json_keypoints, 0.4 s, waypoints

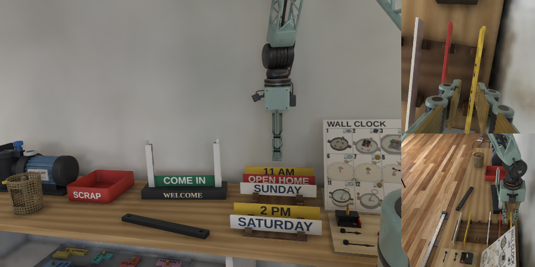R 336 -674 149, 1 -5 -100, 3 -100 5, 26. Camera 258 482 463, 29 -94 -20, -96 -29 -5
{"arm": {"points": [334.5, -669.1, 268.9, 335.4, -651.5, 148.0, 336.8, -697.4, 150.1]}}

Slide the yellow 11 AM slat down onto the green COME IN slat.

{"arm": {"points": [331.8, -681.2, 237.5, 331.4, -665.2, 116.4, 332.8, -711.1, 119.0]}}
